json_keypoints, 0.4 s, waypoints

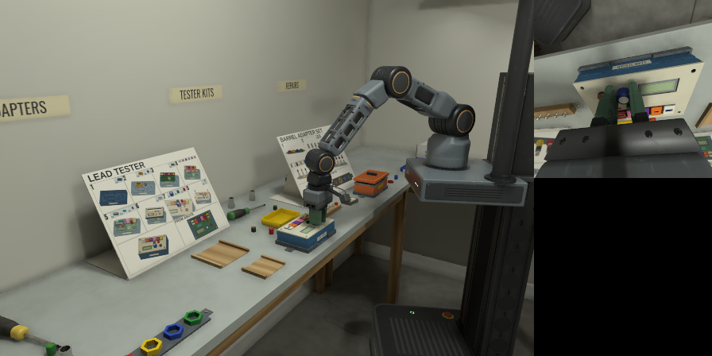R 505 291 67, 0 -1 -100, 45 89 0, 20. Base. Camera 479 1469 540, 15 -95 -28, -99 -16 -1
{"arm": {"points": [504.4, 291.8, 186.9, 495.9, 273.2, 66.9, 514.1, 309.3, 66.8]}, "base": [0.0, 0.0, 0.000]}

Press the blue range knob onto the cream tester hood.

{"arm": {"points": [505.2, 292.1, 177.8, 500.6, 282.3, 57.9, 509.6, 300.2, 57.7]}}
